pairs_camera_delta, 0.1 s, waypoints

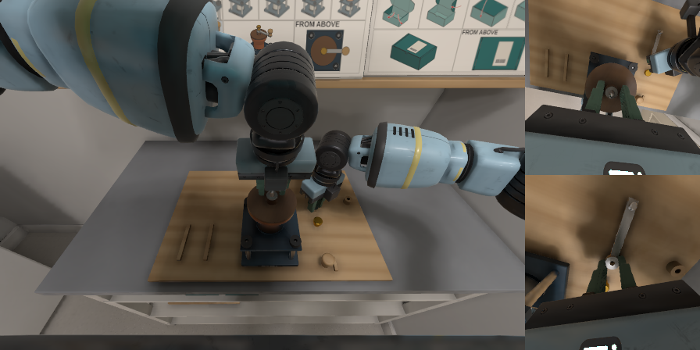R 159 92 566, 0 70 71, 84 -39 37, 22. L 18 26 367, 0 52 85, 100 -1 1, 29. Base. Head 0 46. Camera 1350, 0 -70 -72

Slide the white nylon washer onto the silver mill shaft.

R: position x=-21 y=-36 z=-58 rotation rx=+0.3 ry=+10.1 rz=+10.4 grip=-22 | L: position x=-12 y=-31 z=-23 rotation rx=-1.6 ry=-14.8 rz=-16.0 | base forward=+0 left=+0 turn_left=+0.0 | head pan=+0.0 tilt=-0.1
